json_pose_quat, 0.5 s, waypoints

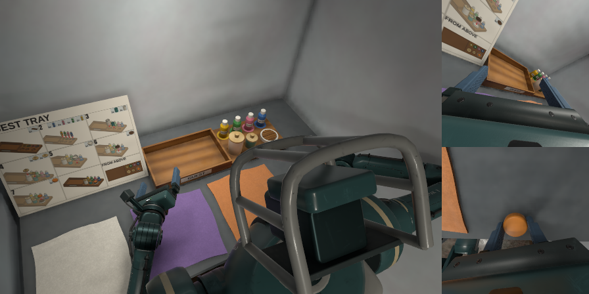R 257 -403 16, 0 0 -100, 25 -97 0, 47. L 460 121 160, 87 -43 -23, -25 -81 53, 110. Base. Camera -60 243 903, 57 -35 -74, -45 -89 8
{"right": {"position": [0.257, -0.403, 0.016], "rotation": [0.002, -0.992, -0.126, -0.001], "gripper": 0.047}, "left": {"position": [0.460, 0.121, 0.160], "rotation": [0.306, 0.784, 0.047, 0.538], "gripper": 0.110}, "base": [0.000, 0.000, 0.000]}

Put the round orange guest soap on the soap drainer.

{"right": {"position": [0.265, -0.402, 0.059], "gripper": 0.044}}
